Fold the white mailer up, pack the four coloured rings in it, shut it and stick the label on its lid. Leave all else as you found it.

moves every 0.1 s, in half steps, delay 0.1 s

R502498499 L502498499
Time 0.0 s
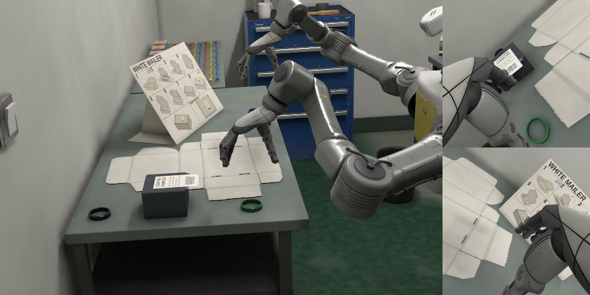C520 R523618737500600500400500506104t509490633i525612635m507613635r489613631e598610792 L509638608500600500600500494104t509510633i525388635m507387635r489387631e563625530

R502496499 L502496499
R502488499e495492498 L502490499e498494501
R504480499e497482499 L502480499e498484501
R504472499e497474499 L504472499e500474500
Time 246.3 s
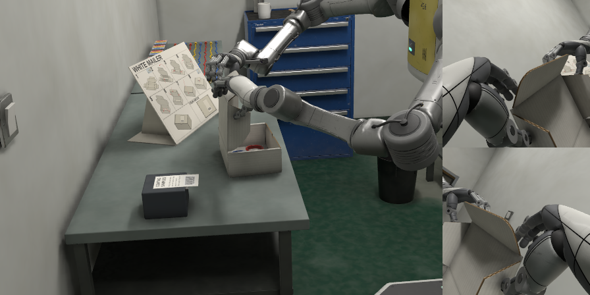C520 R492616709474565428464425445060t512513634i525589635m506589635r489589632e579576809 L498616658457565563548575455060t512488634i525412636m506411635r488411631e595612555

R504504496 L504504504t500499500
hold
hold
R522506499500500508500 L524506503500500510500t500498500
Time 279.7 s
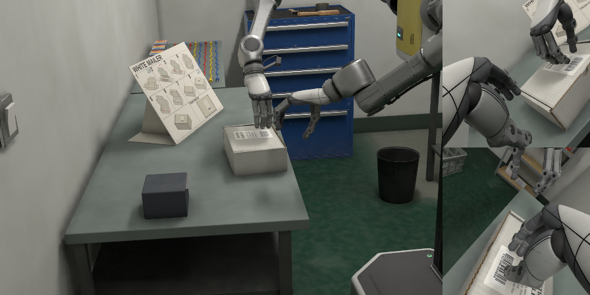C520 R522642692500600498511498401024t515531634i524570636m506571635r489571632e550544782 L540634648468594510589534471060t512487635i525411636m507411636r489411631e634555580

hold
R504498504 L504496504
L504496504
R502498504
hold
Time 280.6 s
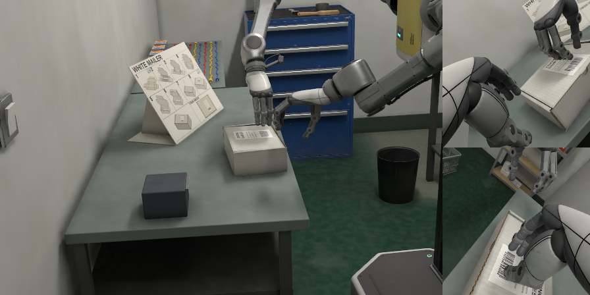C520 R524640696499600493505493400025t515530634i524571636m506571635r489572632e549544788 L540634648468594511589534471060t512487635i525411636m507411636r489411631e634555581

R532462585476526502500t498490500i500510500m500510500r500510500
R532464579476526502500t498489500i500511500m500511500r500511500
R532466575476524502500t498490500i500510500m500510500r500510500
R532466577476524502500m500507500
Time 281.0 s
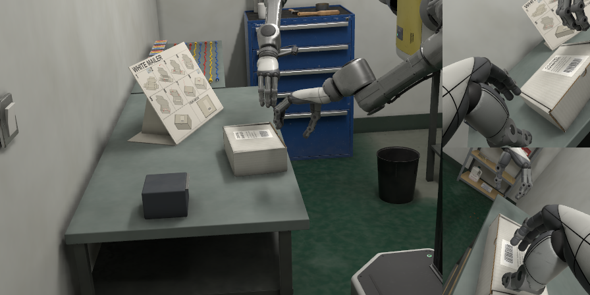C520 R531631715493596474484473405053t513516634i524585636m506585636r489586632e556551828 L540634649468594510589534471060t512487635i525411636m507411636r489411631e634555580

R529468572476524500500
R518480548484514501500
R509492519494504500500
R502500500
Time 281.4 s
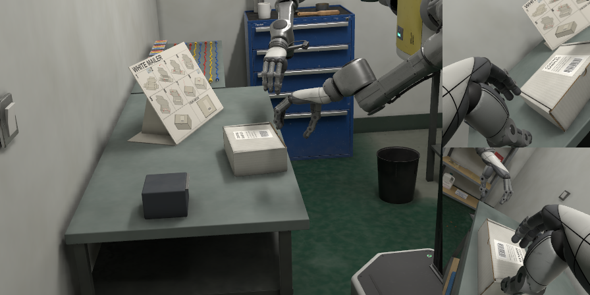C520 R535626725489593464474462411059t512513634i524588636m506589635r489589632e565559845 L541633649468594510589534471060t512487635i525411636m507411636r489411631e634555580

hold
L502498500
hold
hold
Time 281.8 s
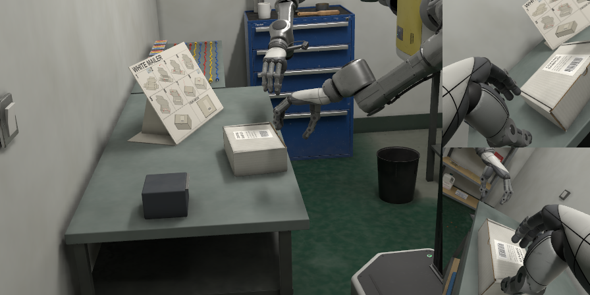C520 R535626724489593464473463411059t512513634i524588636m506589635r489589632e565559845 L540634649468594511589534471060t512487635i525411636m507411636r489411631e634555580

hold
hold
hold
hold
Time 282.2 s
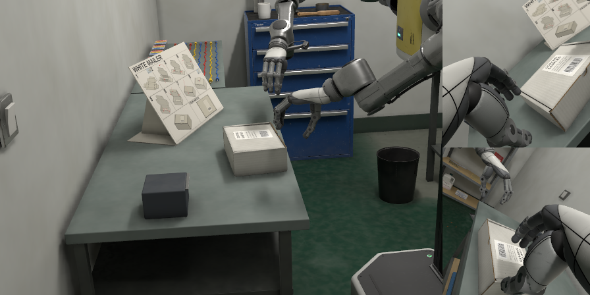C520 R535626724489593464473462411059t512513634i524588636m506589635r489589632e565559845 L540634649468594510589534471060t512487635i525411636m507411636r489411631e634555580

hold
hold
hold
hold
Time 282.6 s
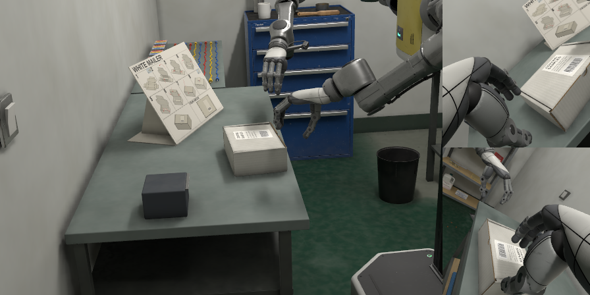C520 R535626724489593464473462411059t512513634i524588636m506589635r489589632e565559845 L540634649468594510589534471060t512487635i525411636m507411636r489411631e634555580

done
